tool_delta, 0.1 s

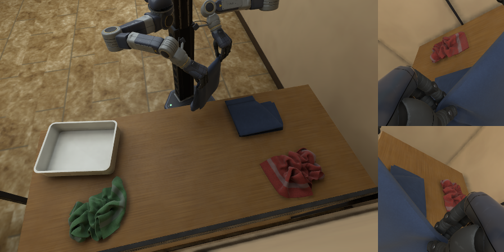R 49 741 680, 13 99 -3, 97 -14 -22, 3, tips 18 35 125, 22 54 127, 3 52 127, -13 48 122, -27 49 109. L 157 742 855, 8 99 -11, -60 13 79, 0, tips 28 -44 122, 23 -60 127, 4 -47 124, -13 -47 122, -28 -49 109. Base. Camera 1079, -1 86 50, 100 1 0

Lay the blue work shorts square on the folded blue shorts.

R499500500500500500497t502540480i497475488m501486493r500499499l500500500 L500500500500500500500t492472485i496528488m501508495l500500500 B514556463
